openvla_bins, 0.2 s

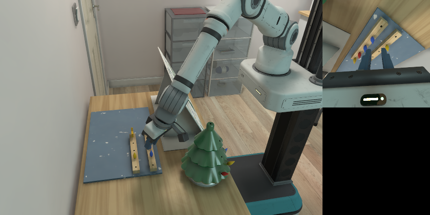R -35 124 890, -32 65 69, -63 40 -67, 24. Base. Camera 1494, 0 -83 -56

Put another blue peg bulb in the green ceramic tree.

127 137 141 135 133 128 55 128 128 128
